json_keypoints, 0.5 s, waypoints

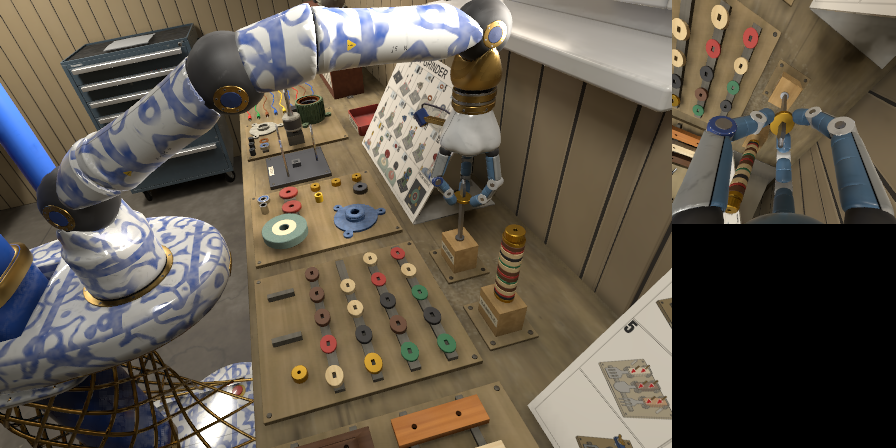R 663 -98 142, -3 -1 -100, 100 2 -3, 25, tips 0 -21 147, 17 10 146, -18 10 146. Base. Camera 393 -598 532, 8 79 -61, 97 -21 -14
{"arm": {"points": [667.4, -96.8, 262.1, 641.0, -98.9, 143.0, 685.7, -97.9, 141.5], "thumb": [0.0, -21.1, 146.7], "index": [17.0, 9.8, 146.4], "middle": [-17.9, 9.8, 146.3]}, "base": [0.0, 0.0, 0.000]}

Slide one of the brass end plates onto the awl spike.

{"arm": {"points": [667.2, -97.9, 207.2, 648.4, -99.7, 87.8, 678.5, -99.1, 86.8], "thumb": [0.0, -12.3, 143.4], "index": [7.7, 3.2, 142.0], "middle": [-8.6, 2.6, 141.4]}, "base": [0.4, 0.2, 0.000]}
